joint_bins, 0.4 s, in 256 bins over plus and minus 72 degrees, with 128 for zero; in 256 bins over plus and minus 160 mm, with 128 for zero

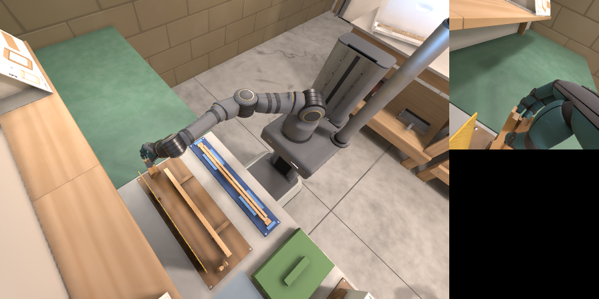R joints 45 89 92 53 -131 79 108, 662 -258 140, 37 0 -93, 1 -100 0, 27, tips 12 19 105, 20 59 105, 5 59 106. Torso joints 576. Base. Camera 700 190 892, -36 -35 -87, -77 63 6

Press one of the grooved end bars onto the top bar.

128 128 128 128 128 128 128 30 128 133 128 128 123 128 128 122 128 128 128 128 128
